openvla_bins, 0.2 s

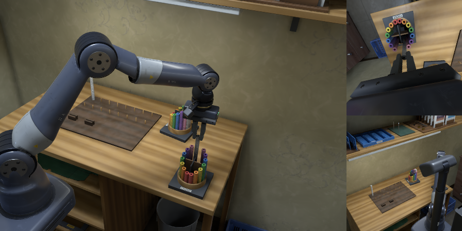R 86 69 1082, -5 83 56, -95 -21 23, 14. Base. Camera 831, 5 -83 -55

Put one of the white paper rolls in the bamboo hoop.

127 129 128 128 128 128 25 128 128 128
